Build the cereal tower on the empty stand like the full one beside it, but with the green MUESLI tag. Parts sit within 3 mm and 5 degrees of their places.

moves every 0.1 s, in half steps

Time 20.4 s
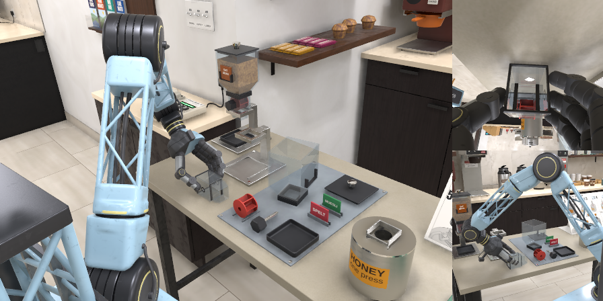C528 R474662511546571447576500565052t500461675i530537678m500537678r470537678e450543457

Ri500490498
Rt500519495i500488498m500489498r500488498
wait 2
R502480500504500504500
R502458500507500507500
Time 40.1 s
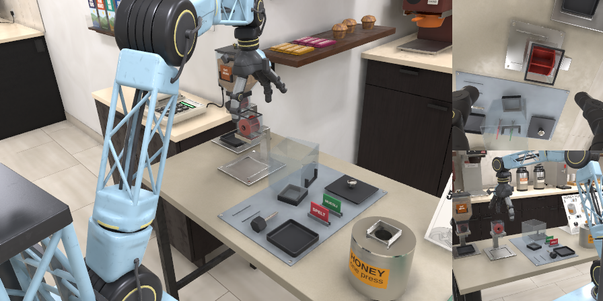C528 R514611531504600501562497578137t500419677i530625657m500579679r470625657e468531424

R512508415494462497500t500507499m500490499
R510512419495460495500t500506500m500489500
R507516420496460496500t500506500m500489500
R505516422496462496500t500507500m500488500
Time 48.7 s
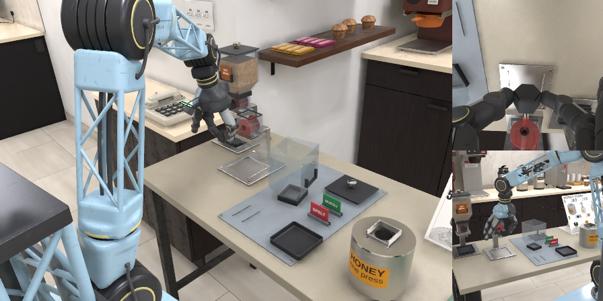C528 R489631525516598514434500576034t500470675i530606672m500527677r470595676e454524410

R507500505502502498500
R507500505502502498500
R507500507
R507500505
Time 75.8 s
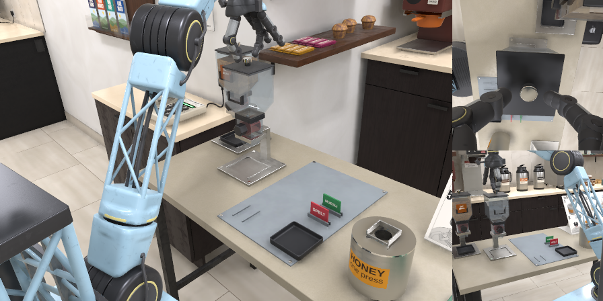C528 R511572543500600500576500565048t500464676i530621660m500535678r470622660e471538441

R521478474498490498500t500488500i500503497m500511500r500504496
R541496459496482498500t500488500m500512500r500502498
R555506444495476495500t500487500i500505496m500512500r500502498
R567520431495468495500t500487500i500505496m500512500r500504496
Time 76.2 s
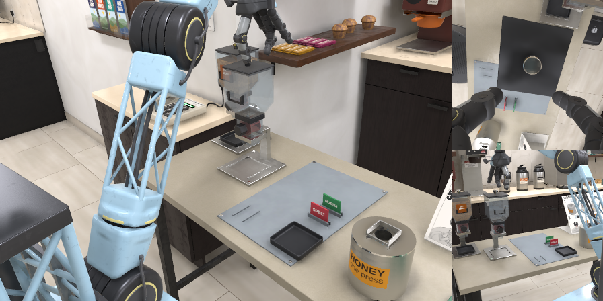C528 R520571534503600498566500575074t500451676i530623659m500548678r470622660e472537437

R571534424495464493500t500489500m500510500r500504496
R567542423495462491500i500501499
R561546427495462491500i500501499r500504496
R554552432495462491500r500503497
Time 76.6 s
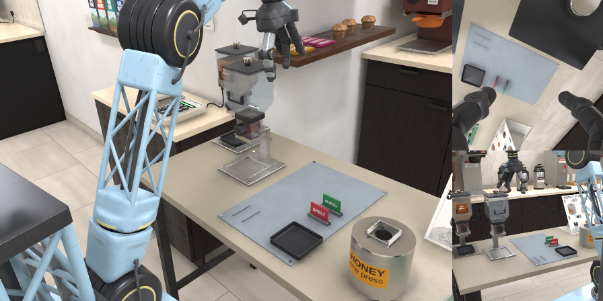C528 R533580519508600496543500590090t500442676i530623658m500556678r470622660e471532425

R552556434495462489500
R548556435495462489500
R544558437497462490500
R544562439499462490500
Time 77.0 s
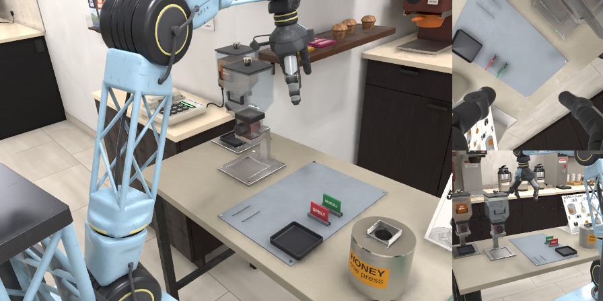C528 R543593506516599497516500599091t500442676i530623658m500556678r470621660e467528415

R539564440499462490500r500503497
R537566442499462490500
R537568444499462490500
R535570444501462490500r500503497
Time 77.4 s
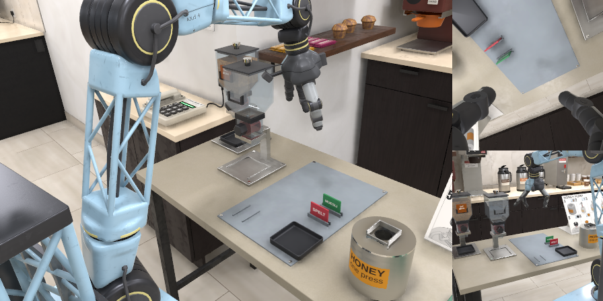C528 R552607495523597503489500599091t500442676i530623658m500556678r470620661e462525407

R533576445501462490500
R530580447503462490500
R528584447503462490500r500503497
R528590449503462490500
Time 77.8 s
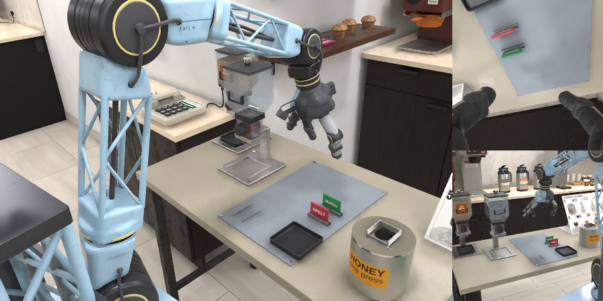C528 R558624484527596511462500593091t500442676i530623658m500556678r470618662e459524402

R526594453503462490500r500503497
R521598458505464491500r500507494
R516598464505466493500
R511586475505472495500
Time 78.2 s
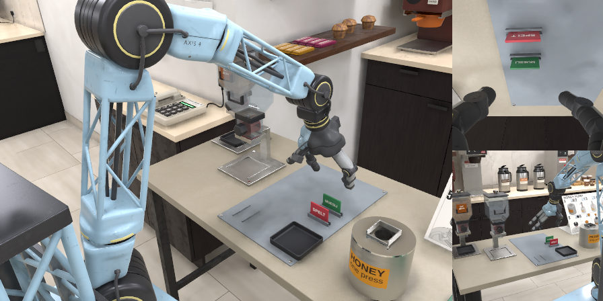C528 R562644476528594521440500580091t500442676i530623658m500556678r470623659e461524400

R508570487502480496500e523506511
R503540494502488496500r500501499
hold
R500500498
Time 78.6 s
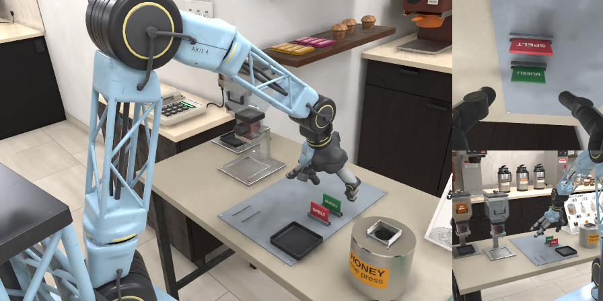C528 R563651475528593525434500575091t500442676i530623658m500556678r470624657e465525401

hold
hold
hold
R498512500500502500500t500503500m500497500
R498524500t500506500m500493500
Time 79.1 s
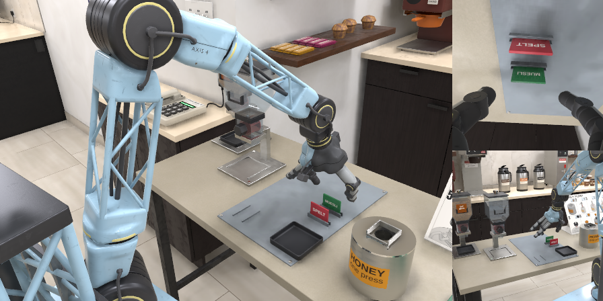C528 R563652475528593525434500575091t500442676i530623658m500556678r470625657e465525401

R500532500500502500500t500510500m500490500
R500532500t500512500m500488500
R500530500t500511500m500488500
R498524500t500511500m500488500
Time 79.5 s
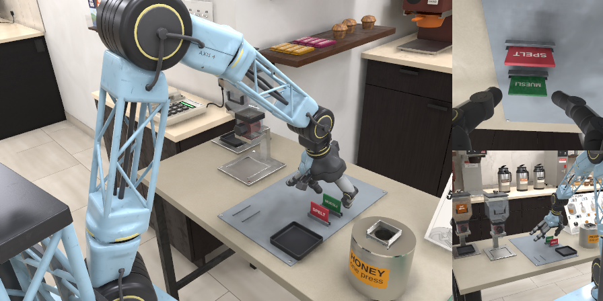C528 R563658475529593525435500576068t500453676i530623658m500544678r470625657e468526403

R498514500t500501500m500498500
Rt500505499i500500499m500493499r500498502
Rt500502500i500502498m500498500r500500499
Rt500505500i500502498m500496500
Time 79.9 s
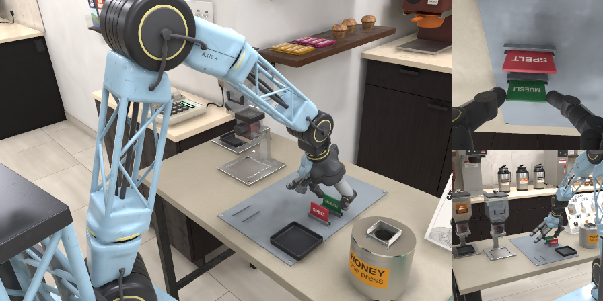C528 R563660475529593525435500576056t500458676i530621660m500537678r470624658e469526404

Rt500501500m500498500r500500499
Rt500505499i500501499m500491498r500500499
Rt500508499i500497503m500486497r500498502
Rt500509498i500493506m500485496r500495504
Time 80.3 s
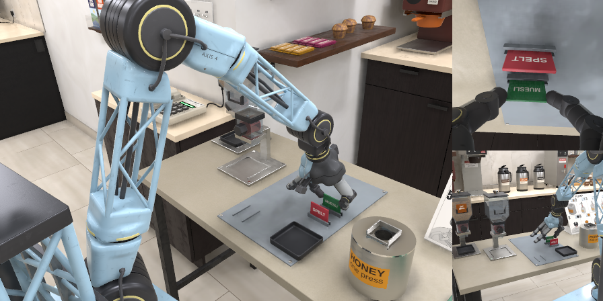C528 R563660475529593525435500576054t500459676i530620661m500536678r470618663e469526404

Rt500511498i500491507m500485496r500494505
Ri500492506m500485497r500493505
R500496500i500493505r500494504
R500478500
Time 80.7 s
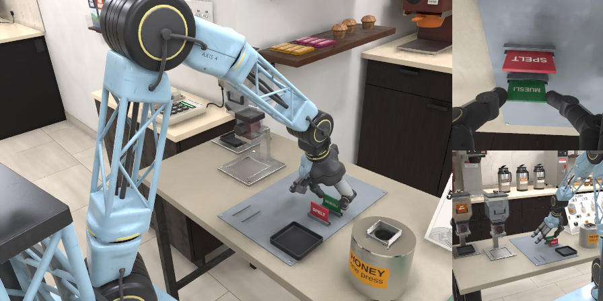C528 R563660475529593525435500576053t500459676i530611668m500535678r470609670e469526404

R496456500i500496502
R480434502500500498500
R461424507502500496500i500496502r500503498
R440422513503500494500i500494503
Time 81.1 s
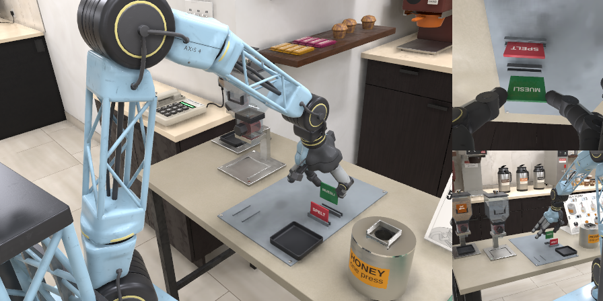C528 R559648476530592525435500576053t500459676i530606671m500535678r470604673e460524400

R425424519503500494500i500493504
R415428524503500494500
R412430530503498494500i500494503
R412434532501498494500
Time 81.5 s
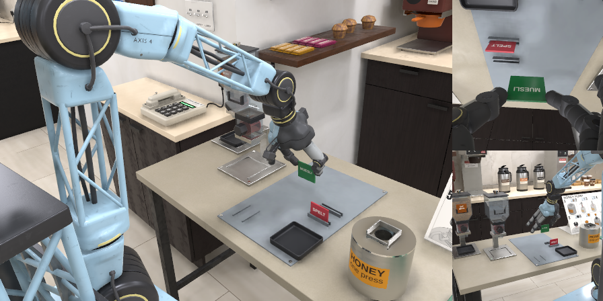C528 R542633480534590527435502576053t500459676i530600674m500535678r470604673e441522392

R411436538503500494500
R414436542503500494500
R416436546503498494500i500498501
R419436551503498492500
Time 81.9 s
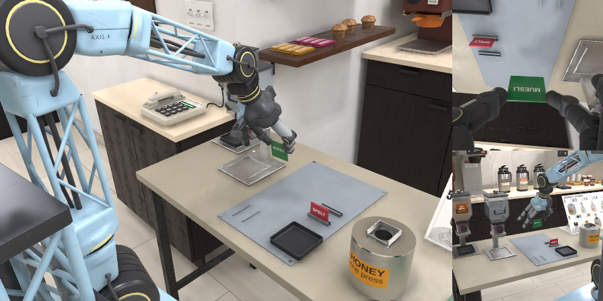C528 R525620489539588529435504576053t500459676i530597676m500535678r470604673e428522385

R421438555503500492500
R426438560503500494500
R430436564503498494500
R434436567503498494500
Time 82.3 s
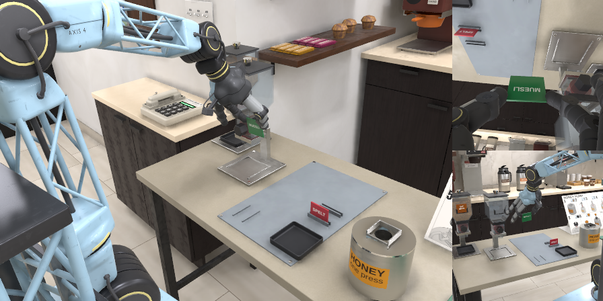C528 R509607500543585530435506576053t500459676i530595676m500535678r470604673e423522382

R439436571505498495500
R446438578505500495500
R454438581503500494500
R464444586503498494500
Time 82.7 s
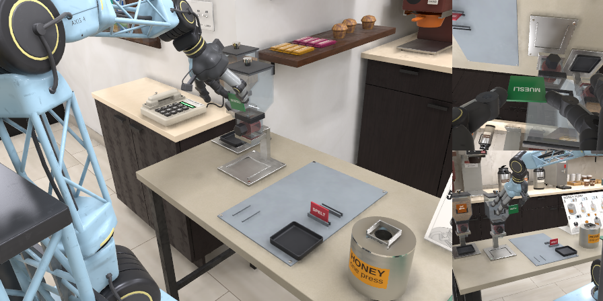C528 R497594516547582532435508576053t500459676i530595676m500535678r470604673e426522386

R476452584503498494500
R492468571
R506484555502500496500
R509496529
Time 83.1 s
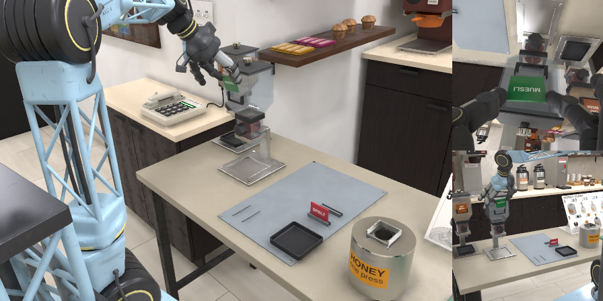C528 R495586531549580533435509576053t500459676i530595676m500535678r470604673e437522395

R503500510
hold
hold
hold
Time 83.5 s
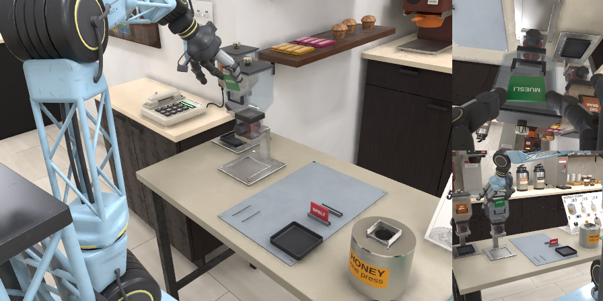C528 R495586532550580534435509576053t500459676i530595676m500535678r470604673e438522396

hold
R502502500
R504506500
R506508503
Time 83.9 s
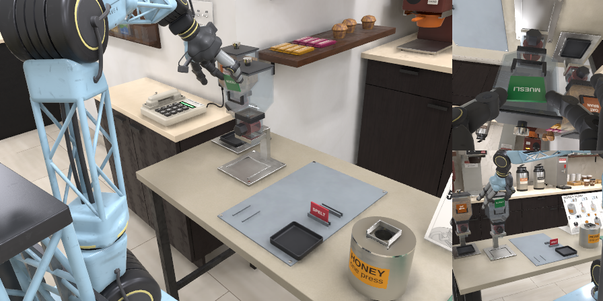C528 R496587532550580534435509576053t500459676i530595676m500535678r470604673e438522396

R507508505
R507506505
R506508503
R502508502
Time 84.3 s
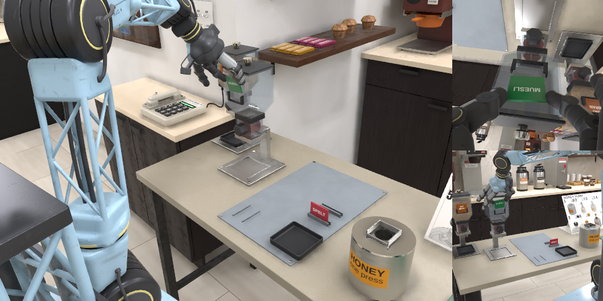C528 R497589533550580534435509576053t500459676i530595676m500535678r470604673e440522397

R498508502
R498506502
R500506500502498502500
R502506498504498504500
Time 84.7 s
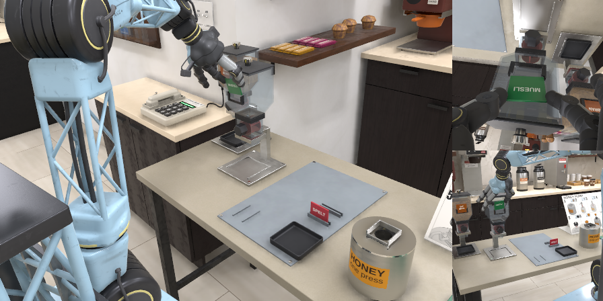C528 R497590533549580535434507575053t500459676i530595676m500535678r470605673e440522397

R502506496505500507500
R502504496507500507500
R505506495507500505500
R505506495505500505500
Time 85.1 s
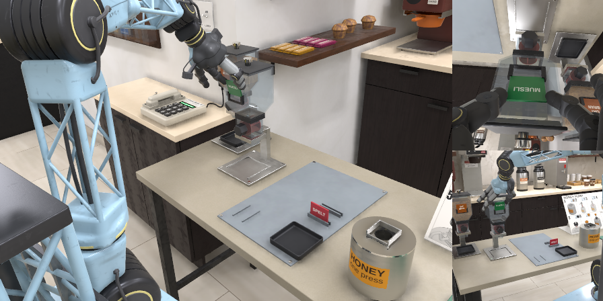C528 R497592532546580538434501575053t500459676i530595676m500535678r470605672e438522395

R502504496504500502500
R500500500502500502500
hold
hold
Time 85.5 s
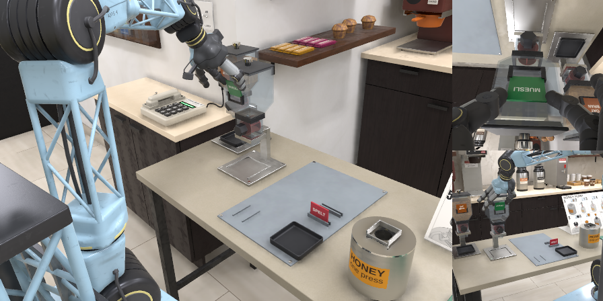C528 R498592532544581539434500575053t500459676i530595676m500535678r470605672e437522395

Rt500509499i500499500m500487497
Rt500504499m500494499r500501499
R500498500t500499500i500501500m500501500r500501500
Ri500501500
Rt500499500r500502499
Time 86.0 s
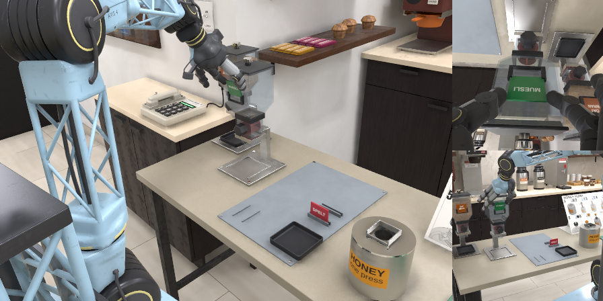C528 R497592532545581539434500575056t500458676i530596676m500537678r470604673e437522395

Rt500499500m500501500
Rt500497500i500502499m500502500r500501500
Rt500493500i500508496m500508500r500505497
Rt500493500i500516491m500508500r500509494
Rt500496500i500517490r500515489
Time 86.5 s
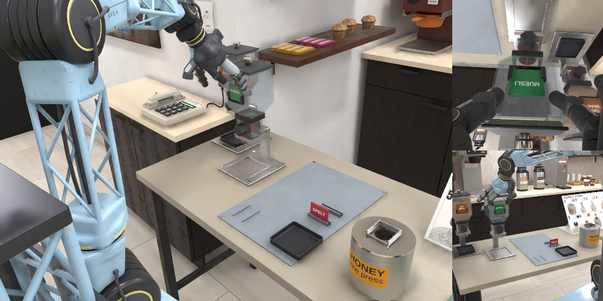C528 R497592532545581539434500575066t500453676i530603673m500543678r470608671e437522395

Rt500499500i500515490
Ri500512491m500501500r500507495
Ri500510492r500505495
Ri500508493r500506495
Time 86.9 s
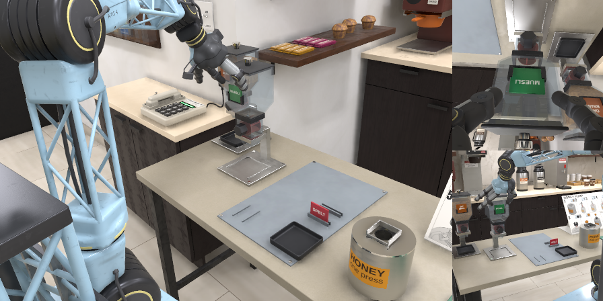C528 R497592532545581539434500575070t500452676i530620662m500546678r470619662e437522395

hold
hold
hold
Ri500501499
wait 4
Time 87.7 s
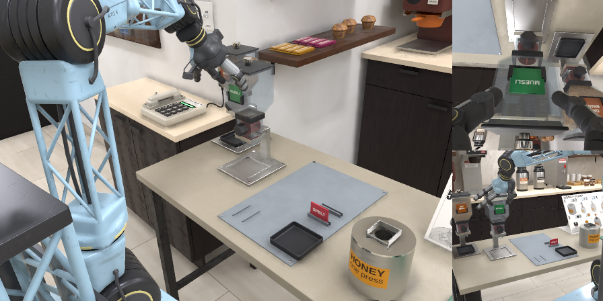C528 R497592532545581539434500575070t500452676i530625657m500546678r470625657e437522395

Re508500497
hold
hold
hold
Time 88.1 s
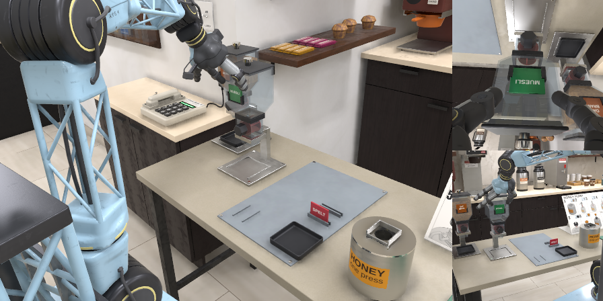C528 R498591532544581539434500575070t500452676i530625657m500546678r470625657e438522395

hold
hold
hold
hold
R485492488t500499500m500502500e498498484
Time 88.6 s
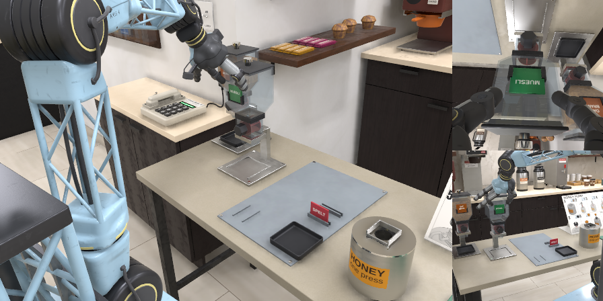C528 R498591532544581539434500575070t500452676i530625657m500546678r470625657e438522395

R471482474t500495500m500505500
R459480457500506500500t500492500m500508500
R457486440500514500500t500489500m500511500
R471510424498526502500t500488500m500512500
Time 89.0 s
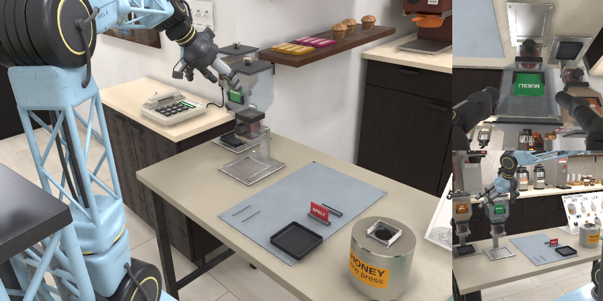C528 R491589525546580538438499578084t500446676i530625657m500553678r470625657e435521387

R490534416498534502500t500487500m500512500
R505548410498538502500t500488500m500511500
R515554411498540504500
R524560418496540504500
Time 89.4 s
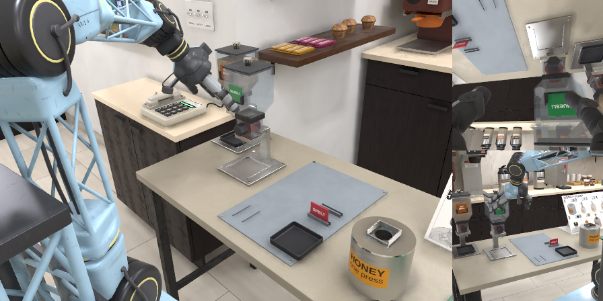C528 R492597507553581525459499591110t500433676i530625657m500566678r470625657e431522379

R527562425496542504500
R531562429498542504500
R534562434498542504500
R536560436498540502500
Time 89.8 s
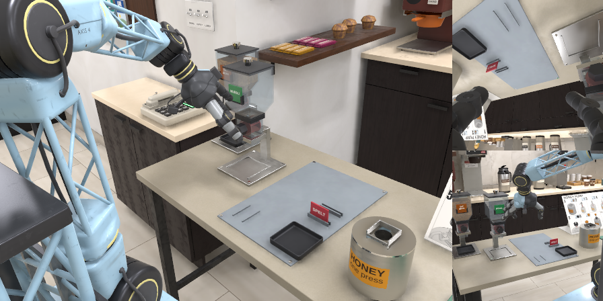C528 R498610492556583508488499599113t500431676i530625657m500567678r470625657e430522380

R538560438498540502500
R537562440500540502500
R539562440500542502500
R541562442500542504500
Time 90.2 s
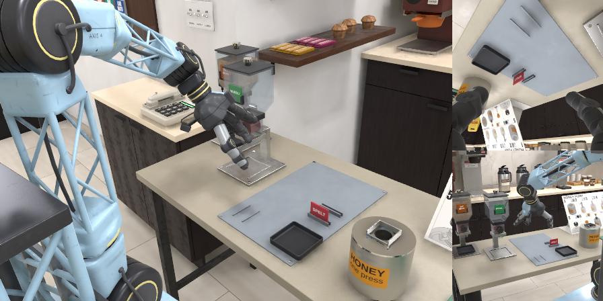C528 R505623479555583491517499599113t500431676i530625657m500567678r470625657e433521384

R543564443500540504500
R545566445500540502500
R547568445500540502500
R549572443500540502500
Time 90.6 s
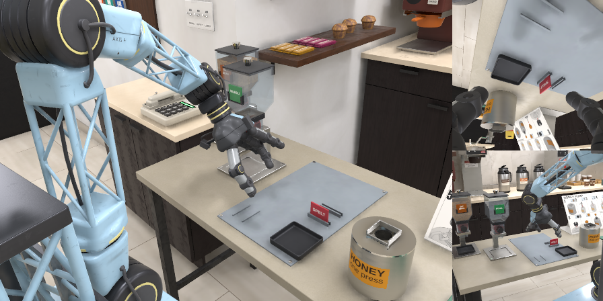C528 R515636467548585476545500589113t500431676i530625657m500567678r470625657e439521392

R551574442502540502500
R551576444502538502500
R550576450502536502500
R539568460500528500500
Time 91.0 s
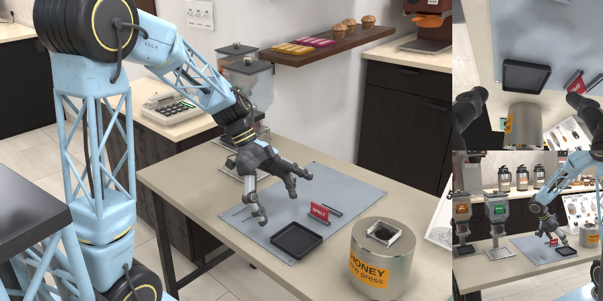C528 R525652456538586465568500574113t500431676i530625657m500567678r470625657e449523402

R527554475500520500500
R512530487500510500500
hold
hold
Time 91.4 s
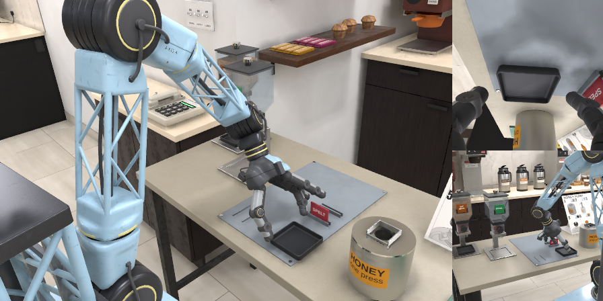C528 R528659452534586461574500567113t500431676i530625657m500567678r470625657e455524408

R500500500
Rt500497500m500502500r500497502
R500500500r500494505
Rt500498500m500501500r500494505
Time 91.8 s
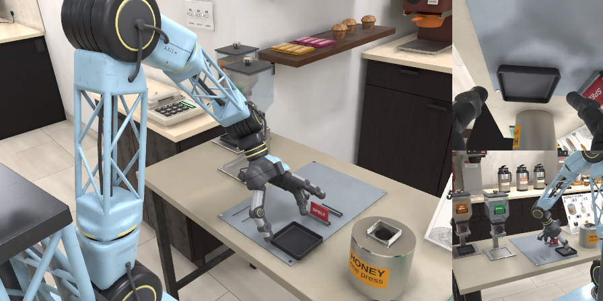C528 R528659452535586461574500567115t500430676i530625657m500568678r470622659e455524408

Rr500494505
Rr500494505
Rr500494504
Rr500494504
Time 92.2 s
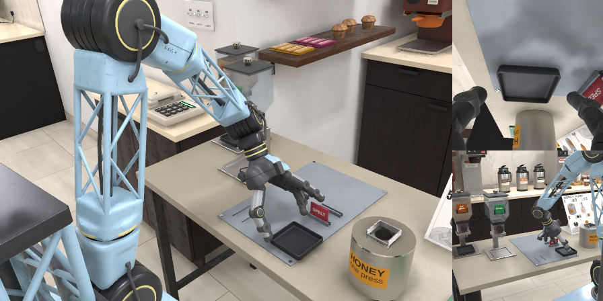C528 R528659452535586462574500567116t500429676i530625657m500568678r470615665e455524407

Rr500494504
Rr500494504
Rr500494504
Rr500494504
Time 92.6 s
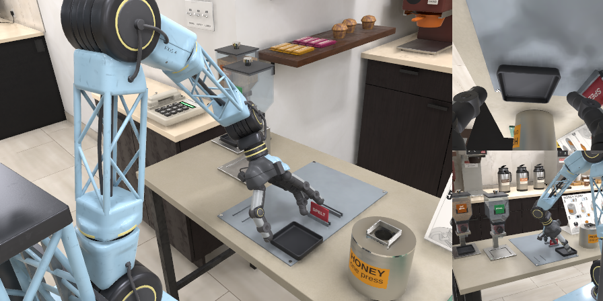C528 R528659452535586462574500567116t500429676i530625657m500568678r470608670e455524407

Rr500494504
Rr500494503
R500502500r500492503
R502512500500502500500
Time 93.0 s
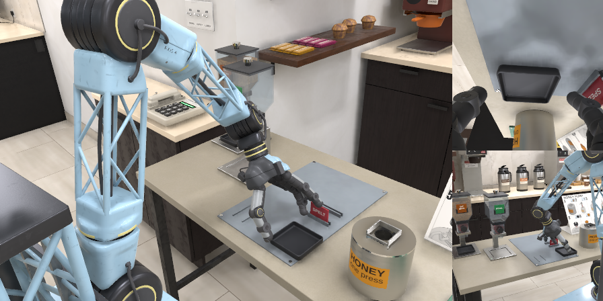C528 R528659452535586462574500567116t500429676i530625657m500568678r470600674e455524408

R502522500r500493503
R502528500500502500500r500492503
R500526500502502500500r500492503
R500524500r500494501
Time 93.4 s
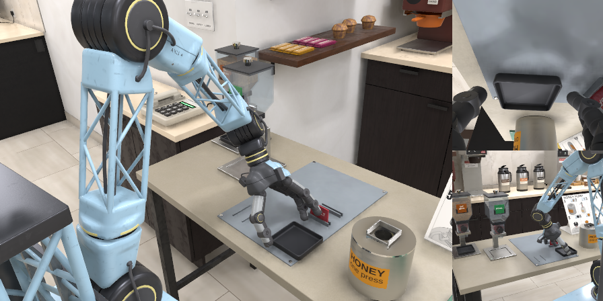C528 R529664452534586461575500566116t500429676i530625657m500568678r470591677e458525411

R500522500r500494501
R500516500r500494501
Rr500493501
Rr500493501
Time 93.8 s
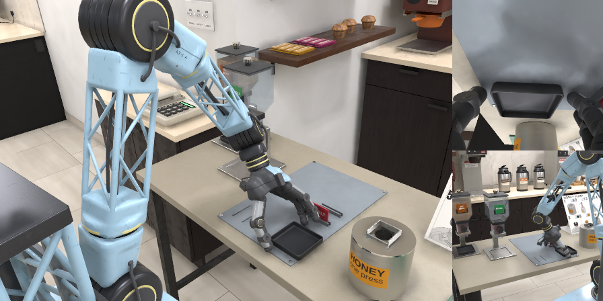C528 R529668452534586462575500566116t500429676i530625657m500568678r470584679e459526412

Rr500494500
Rt500512500m500488500r500494500
Rt500524501m500479501r500494500
Rm500479501r500493500
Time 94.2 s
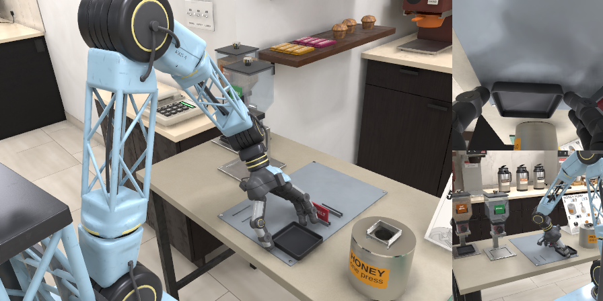C528 R529667452534586462575500566101t500436676i530625657m500560678r470575679e459526412

Rt500523499m500480499r500493500
R504500502t500531499m500480499r500493499
Rt500532499m500480499
Rm500480499
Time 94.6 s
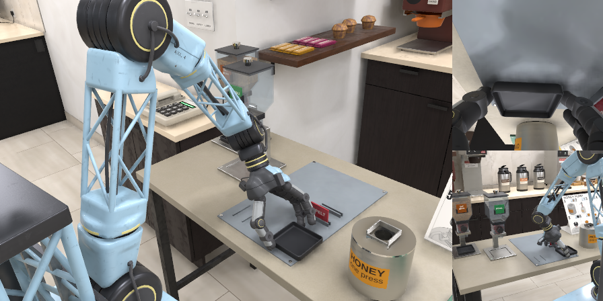C528 R529667452534586462575500566094t500442678i530625657m500559679r470567678e459526412

Rt500525498m500473498
Rt500522498m500469498
Rm500467498
hold
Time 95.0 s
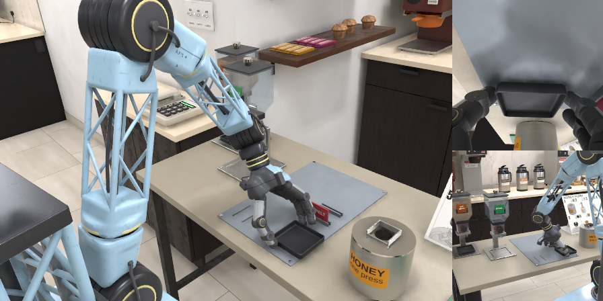C528 R529667452533586461575501566094t500445678i530625657m500562679r470567678e460526412

Rm500468498
hold
R500500500
R500480502500496500500
R497458508500490500500
R487446523500480500500
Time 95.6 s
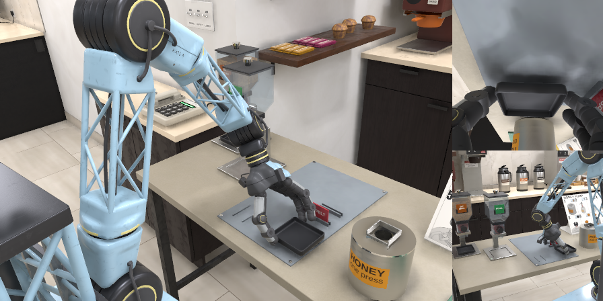C528 R528663453534586462573501568094t500445678i530625657m500562679r470567678e457525410

R477446540500472500500
R469456555500466500500
R464466562500462498500
R464478564500462498500
